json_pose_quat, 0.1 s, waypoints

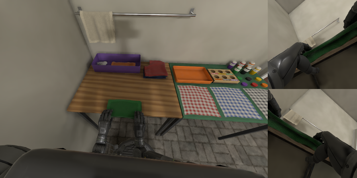R 320 12 760, 94 12 -31, 31 0 95, 68, tips 15 5 125, 21 88 125, 4 88 125, -13 89 122, -27 89 109. L 317 196 761, 95 -9 -30, -31 0 -95, 68, tips 15 -5 125, 22 -88 125, 4 -88 126, -13 -89 121, -28 -90 109. Base. Head 5 52. Camera 70 7 1418, 60 5 -79, 9 -100 0
{"right": {"position": [0.320, 0.012, 0.760], "rotation": [0.382, 0.546, 0.596, 0.448], "gripper": 0.068, "thumb": [0.015, 0.005, 0.125], "index": [0.021, 0.088, 0.125], "middle": [0.004, 0.088, 0.125], "ring": [-0.013, 0.089, 0.122], "little": [-0.027, 0.089, 0.109]}, "left": {"position": [0.317, 0.196, 0.761], "rotation": [0.390, -0.552, 0.589, -0.443], "gripper": 0.068, "thumb": [0.015, -0.005, 0.125], "index": [0.022, -0.088, 0.125], "middle": [0.004, -0.088, 0.126], "ring": [-0.013, -0.089, 0.121], "little": [-0.028, -0.090, 0.109]}, "base": [0.000, 0.000, 0.000], "head": [0.087, 0.906]}

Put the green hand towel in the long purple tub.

{"right": {"position": [0.319, 0.012, 0.764], "rotation": [0.377, 0.550, 0.598, 0.445], "gripper": 0.060, "thumb": [0.015, 0.008, 0.125], "index": [0.021, 0.082, 0.125], "middle": [0.004, 0.083, 0.125], "ring": [-0.013, 0.084, 0.122], "little": [-0.028, 0.086, 0.109]}, "left": {"position": [0.316, 0.196, 0.766], "rotation": [0.387, -0.553, 0.590, -0.442], "gripper": 0.060, "thumb": [0.015, -0.008, 0.125], "index": [0.021, -0.083, 0.125], "middle": [0.004, -0.083, 0.126], "ring": [-0.013, -0.084, 0.121], "little": [-0.028, -0.083, 0.110]}, "head": [0.095, 0.889]}
